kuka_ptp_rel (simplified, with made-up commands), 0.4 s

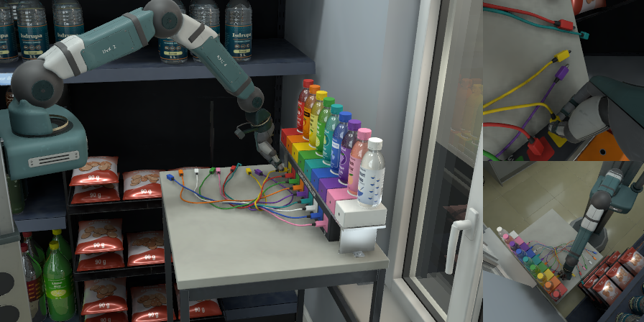R joints -1 61 78 14 -89, 724 -24 44, 35 -60 -72, 27 80 -53, 0, tips 19 36 124, 16 57 126, 7 45 63. Torso joints 733. Base. Camera -174 -1384 752, 45 80 -39, 87 -48 1

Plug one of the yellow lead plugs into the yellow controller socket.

PTP_REL {A1 0.22, A2 1.51, A3 -3.94, A4 4.59, A5 -1.46}
GRIP(0.0)
SET_index({index_x 0.1, index_y -1.0, index_z -1.0})
